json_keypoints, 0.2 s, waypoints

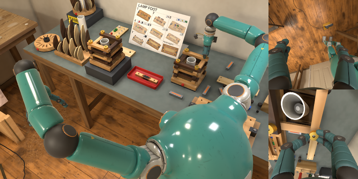R 448 -483 184, -1 0 -100, 60 -80 0, 15, tips 0 -17 145, 12 16 146, -12 15 146. L 401 457 358, 0 -1 -100, 0 -100 1, 126, tips 0 75 145, 12 -74 147, -12 -74 147. Base. Camera -316 449 1112, 60 -34 -73, -53 -84 -5
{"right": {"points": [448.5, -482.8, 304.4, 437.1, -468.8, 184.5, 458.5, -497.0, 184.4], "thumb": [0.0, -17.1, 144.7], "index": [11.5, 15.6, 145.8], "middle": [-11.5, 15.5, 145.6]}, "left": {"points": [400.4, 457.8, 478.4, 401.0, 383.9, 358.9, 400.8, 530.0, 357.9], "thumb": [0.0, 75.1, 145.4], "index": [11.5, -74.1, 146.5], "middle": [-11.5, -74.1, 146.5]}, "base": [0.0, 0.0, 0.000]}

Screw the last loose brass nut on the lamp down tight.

{"right": {"points": [449.9, -482.8, 304.9, 447.4, -472.6, 184.9, 450.5, -493.2, 184.9], "thumb": [0.0, 0.1, 137.5], "index": [11.5, 2.4, 141.0], "middle": [-11.5, 3.1, 140.8]}, "left": {"points": [400.5, 458.1, 478.2, 401.1, 384.3, 358.7, 400.8, 530.4, 357.8]}, "base": [-0.1, 0.1, 0.000]}
